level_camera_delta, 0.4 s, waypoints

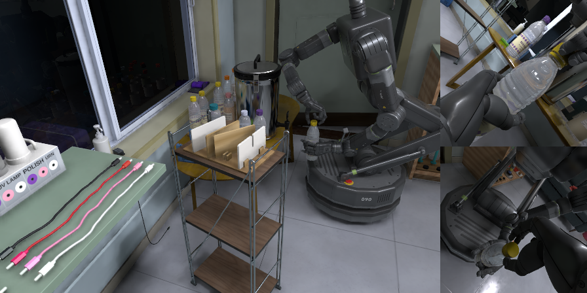R 441 733 1448, 0 100 0, 100 0 -10, 35, tips 15 22 124, 24 72 125, 7 72 125, -10 40 66, -22 39 60. L 417 860 1473, -67 2 74, 74 4 67, 30, tips 16 -18 125, 24 -73 128, 4 -52 116, -11 -51 116, -27 -88 109. Base. Camera 1278, -3 51 86, 100 6 0

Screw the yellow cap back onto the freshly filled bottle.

R500500500500500500475t500511499i500490500m500490499r500500500l500500500 L500499500499500500485t501492499i500502500m501503498r500505498l501499500
